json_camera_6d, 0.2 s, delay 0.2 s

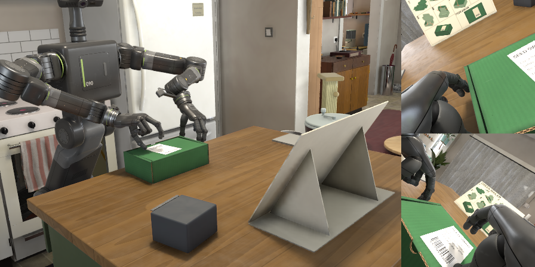R -165 23 1421, 58 81 10, 79 -53 -32, 58, tips 13 9 124, 24 81 126, 6 82 126, -10 40 66, -21 39 59. L -36 23 1548, -4 100 9, -74 -9 67, 74, tips 13 -2 124, 23 -91 125, 7 -91 125, -10 -41 66, -21 -39 59. Base. Camera 521, -4 -96 -28
{"right": {"position": [-0.165, 0.023, 1.421], "rotation": [0.200, -0.265, 0.943, 0.788, -0.529, -0.315], "gripper": 0.058, "thumb": [0.013, 0.009, 0.124], "index": [0.024, 0.081, 0.126], "middle": [0.006, 0.082, 0.126], "ring": [-0.010, 0.040, 0.066], "little": [-0.021, 0.039, 0.059]}, "left": {"position": [-0.036, 0.023, 1.548], "rotation": [-0.675, 0.035, -0.737, -0.737, -0.092, 0.670], "gripper": 0.074, "thumb": [0.013, -0.002, 0.124], "index": [0.023, -0.091, 0.125], "middle": [0.007, -0.091, 0.125], "ring": [-0.010, -0.041, 0.066], "little": [-0.021, -0.039, 0.059]}, "base": [0.000, 0.000, 0.000]}

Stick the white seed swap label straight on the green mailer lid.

{"right": {"position": [-0.168, 0.018, 1.418], "rotation": [0.201, -0.280, 0.939, 0.779, -0.535, -0.327], "gripper": 0.045, "thumb": [0.030, 0.022, 0.124], "index": [0.024, 0.082, 0.126], "middle": [0.006, 0.082, 0.125], "ring": [-0.010, 0.040, 0.065], "little": [-0.021, 0.039, 0.059]}, "left": {"position": [-0.035, 0.016, 1.548], "rotation": [-0.684, 0.026, -0.729, -0.728, -0.096, 0.679], "gripper": 0.064, "thumb": [0.016, -0.008, 0.125], "index": [0.024, -0.083, 0.126], "middle": [0.007, -0.083, 0.125], "ring": [-0.010, -0.041, 0.066], "little": [-0.021, -0.039, 0.059]}, "base": [0.000, 0.000, 0.000]}
